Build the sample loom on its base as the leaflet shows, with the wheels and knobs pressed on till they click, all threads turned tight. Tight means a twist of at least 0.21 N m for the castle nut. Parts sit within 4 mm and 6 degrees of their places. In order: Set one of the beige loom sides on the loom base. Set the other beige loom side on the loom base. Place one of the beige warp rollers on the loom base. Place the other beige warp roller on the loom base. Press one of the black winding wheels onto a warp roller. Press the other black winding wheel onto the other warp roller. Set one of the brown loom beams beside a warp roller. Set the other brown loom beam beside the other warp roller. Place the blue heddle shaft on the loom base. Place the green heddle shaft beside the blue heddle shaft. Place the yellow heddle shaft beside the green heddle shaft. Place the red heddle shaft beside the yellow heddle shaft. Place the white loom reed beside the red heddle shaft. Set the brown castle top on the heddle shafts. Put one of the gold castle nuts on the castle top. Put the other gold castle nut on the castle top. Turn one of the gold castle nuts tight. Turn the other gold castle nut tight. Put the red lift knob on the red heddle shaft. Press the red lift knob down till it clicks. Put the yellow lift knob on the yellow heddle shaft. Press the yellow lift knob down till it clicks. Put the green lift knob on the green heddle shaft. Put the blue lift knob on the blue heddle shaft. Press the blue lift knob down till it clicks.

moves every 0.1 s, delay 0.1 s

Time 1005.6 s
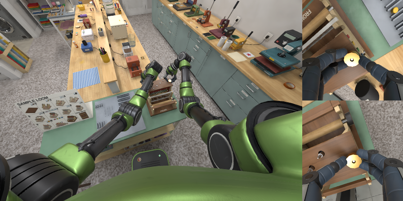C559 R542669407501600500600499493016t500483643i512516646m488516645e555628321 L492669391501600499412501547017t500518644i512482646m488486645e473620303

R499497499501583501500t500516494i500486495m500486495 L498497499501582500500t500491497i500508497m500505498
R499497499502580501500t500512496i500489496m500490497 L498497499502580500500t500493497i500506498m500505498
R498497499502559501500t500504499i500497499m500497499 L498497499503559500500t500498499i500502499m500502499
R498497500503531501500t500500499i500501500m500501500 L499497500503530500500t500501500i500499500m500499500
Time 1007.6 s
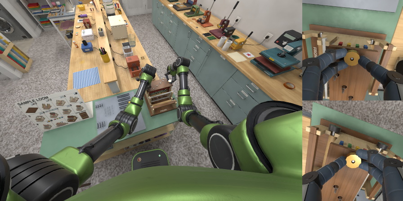C559 R542669407501600498561498421016t500482644i512515645m488516646e553637312 L492669390500600497475503597017t500518643i512482646m488486645e467631296

R499497500502516500500i500491497
R499497500t500511497m500490497 Lt500484494i500515495m500511496
Rt500509497i500492497m500491497
Rt500507498i500493498m500493498 L499497500501501500500
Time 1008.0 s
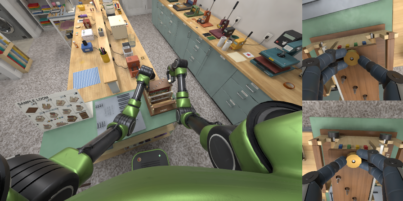C558 R542669408500600500543500410017t500482644i512516646m488517646e552639309 L492669391500600499496501600017t500517643i512482646m488485645e464633294

Rt500505498i500494498m500494498 Lt500487495m500511496
Rt500503499i500496499m500496499 Lt500491496i500511496m500508497
R498498499500499500500t500501499i500498499m500498499 Lt500497499i500504499m500503499
R498497499500495500500t500499500i500500499m500500499 L499497500501495500500t500501500i500499500m500499500
R498498499500474500500t500498500i500501500m500501500 L499497500501475500500t500502500i500498500m500498500
R499498498500451500500t500497500i500502500m500503500 L499498499500452500500t500503500i500497500m500497500
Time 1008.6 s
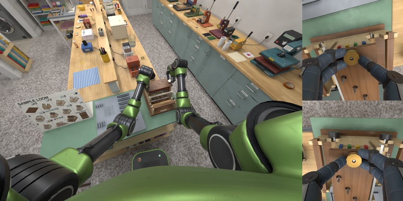C558 R542669408500600500544500410020t500481644i512517647m488519647e552639309 L492669391500600500496500600019t500518644i512480646m488483646e465633294

R499499498500432500500t500496500i500503500m500503500 L499499499500432500500t500503500
R499499498500422500500t500501501i500499500m500499500 L499499499500422500500t500503501i500503500m500499500
R499499498500417501500t500506499i500494498m500494498 L498499499501417501500t500491498i500510498m500508498
R498498498500419502500t500517494i500485495m500485495 L498498499501420501500t500478492i500519494m500518494
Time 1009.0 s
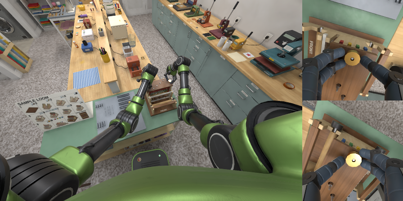C558 R542669407501600499580498440026t500478644i512520647m488521647e555635315 L492669391501600499451502587025t500521644i512478646m488481646e470628298

R498497498500440502500t500522490i500481493m500482493 L497497498501441502500t500470485i500523490m500524490
R498497498500469502500t500517492i500485494m500484494 L497497497501470502500t500474487i500521491m500517493
R498497498500509501500t500515494i500487496m500485495 L498497497500510501500t500478489i500519492m500512495
R499497499500542501500t500514495i500488496m500486496 L499497497500543500500t500482492i500516494m500508497
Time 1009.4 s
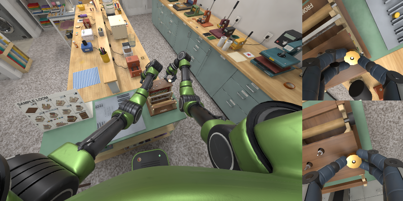C559 R542669407501600500599499512016t500483644i512515645m488517646e555626323 L492669391501600500404501529014t500517643i512482646m488489644e474617305

R499497499500566500500t500513495i500489496m500487496 L500497498500566500500t500485494i500514495m500506498
R499497499501578501500t500510496i500492497m500489496 L499497498501578500500t500486495i500513496m500505499
R498497499501582501500t500506498i500495499m500494498 L499498498502583501500t500488496i500512496m500504499
R498497499502580501500t500505499i500496499m500495499 L498498498502581501500t500491497i500510497m500503499
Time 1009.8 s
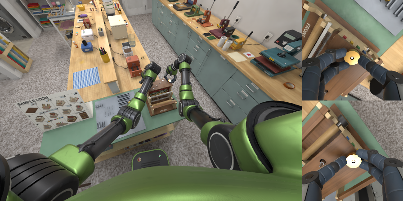C559 R542669407501600499593498463017t500482644i512515646m488517646e555633316 L492669391501600498430502571015t500518644i512482646m488488645e471626299

R498497499502558501500t500502500i500499500m500498500 L499497499503560500500t500497499i500504499m500501499
R498498500502530501500t500500499i500501500m500501500 L498497500503531500500t500501500i500499500m500499500
R499498499501490500500t500499499i500502499m500502499 L498498501502492500500t500502500i500498500m500498500
R499499499500458500500t500497499i500503499m500503499 L498498501501459500500t500503500i500498500m500497500
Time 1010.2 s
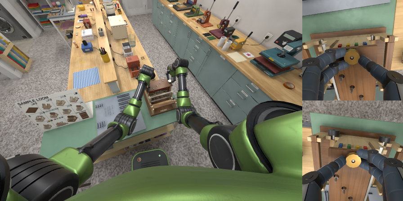C558 R542669408500600499549500413019t500481645i512516646m488518647e552639309 L492669391500600499490501599018t500518644i512480647m488487645e466633294

R499499498500434500500t500497500i500503500 L498499500501435500500t500503500i500498500
R499499499500423500500t500497502i500502501m500501501 L499499499501423500500t500499502i500501500m500497502
R499498499501418501500t500510498i500492498m500491498 L499498499501418501500t500492498i500508497m500505499
R498497498501420502500t500523491i500481494m500481494 L498497499501420501500t500481492i500518494m500515495
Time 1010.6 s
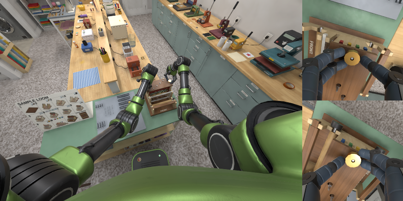C558 R542669407501600499580498440025t500478644i512519646m488521646e554635315 L492669391501600498451502587023t500521644i512478647m488484645e469628298

R497497498500441502500t500530484i500475489m500475489 L497497499501441502500t500474486i500522491m500521491
R498497497500469502500t500524488i500481492m500480491 L497497497501470502500t500479490i500517493m500513494
R498497498500509501500t500521490i500483493m500481492 L499497497500510501500t500483493i500515495m500508497
R499497498500542501500t500519492i500485494m500482493 L499497497500542500500t500486495i500514496m500505499
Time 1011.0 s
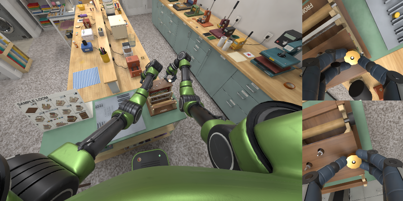C559 R542669407501600500599499515015t500483643i512514645m488517645e555626322 L491669391501600500404501527013t500517643i512482645m488491644e474617305

R499497499500566500500t500517493i500486495m500483494 L500497497500566500500t500487495i500512496m500503499
R499497499500578501500t500512496i500490497m500488496 L499497497501578500500t500488496i500512496m500502499
R498497499501582501500t500510497i500493498m500490497 L499497498502583501500t500491497i500510497m500501500
R499497499502580501500t500508497i500494498m500492497 L499497499503581501500t500494498i500507498
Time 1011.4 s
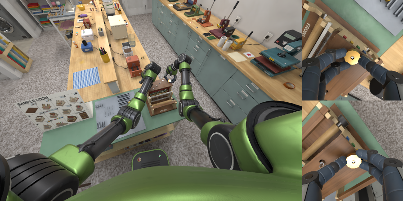C559 R542669407501600499596499473016t500482644i512514645m488517646e555633316 L492669391501600499422502563015t500518644i512482646m488490644e471626299

R498497499502559500500t500503499i500498499m500497499 L498497500503560500500t500498499i500502499m500501500
R498497499502530500500t500500499i500501500m500501500 L498497501503531500500t500501500i500499500m500500499
R498498499502490500500t500499500i500502500m500502500 L498498501502492500500t500502500i500499500m500498500
R499498499501457500500t500498500i500503500m500503500 L498498500501459500500t500504500i500498500m500497500
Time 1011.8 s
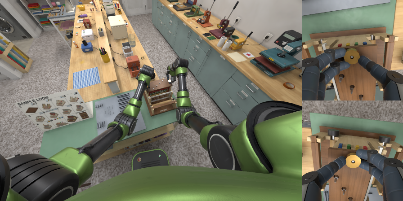C558 R542669408500600499549499413019t500480644i512515646m488518646e552639310 L492669391500600499490501599017t500518644i512480646m488489645e465633294

R499499499500434500500t500498500 L498498500501436500500m500497500
R499499499500423500500t500498501i500501501m500500501 L498498499501423500500t500499501i500500501m500495501
R499498499500418501500t500510497i500492498m500491498 L498498500501418501500t500494499i500506498m500503499
R498497498500420502500t500522491i500482493m500481493 L498498499501420501500t500482493i500516494m500514495
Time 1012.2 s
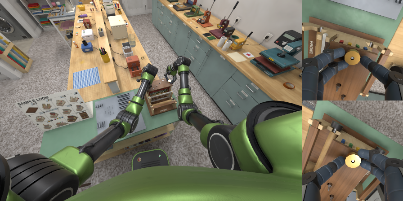C558 R542669407502600499586498449024t500478644i512518646m488521646e554635315 L492669391501600499442502582023t500521644i512478647m488485645e469628298

R497497498500441502500t500530485i500476489m500476489 L498498499501441502500t500472486i500524490m500523490
R498496498500470502500t500524488i500481492m500481492 L497497497501470502500t500475488i500519493m500518493
R498496498500509501500t500521490i500483493m500482493 L499497497501510501500t500479490m500512495
R499496498500542501500t500519492i500484494m500483494 L500497497500543500500t500483493i500515495m500507498
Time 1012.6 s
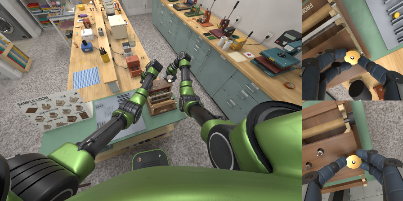C559 R542669406501600500599499515015t500483643i512514645m488517645e555626322 L491669391501600500404501527013t500517643i512482645m488492643e474617305

R499497499501566500500t500518493i500486495m500484494 L500497497500566500500t500486495i500513496m500505499
R499497499501578500500t500516494m500485495 L500497497501578500500t500488496i500511497m500504499
R499497499501583500500t500515494i500488495m500487495 L499498497501583500500t500490496i500510497m500503499
R499497499502580501500t500511496i500491497m500490497 L498498498502581500500t500493497i500507498m500502499
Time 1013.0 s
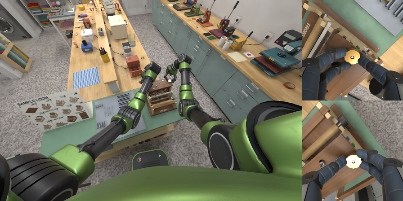C559 R542669407501600499596499473016t500482644i512514645m488517646e555633316 L492669391501600499422502563014t500517644i512482646m488492644e471626299

R499497500502559501500t500504499i500497499m500497499 L498497500503560500500t500497499i500502499m500501500
R499497500503530501500t500499500i500501500m500501500 L498497500504532500500t500501500i500499500m500499500
R499497499502490500500t500498500i500502500m500502500 L498498501503492500500t500502500i500498500m500498500
R499498499501457500500t500497500i500503500m500503500 L498498500501459500500t500504500i500498500m500497500
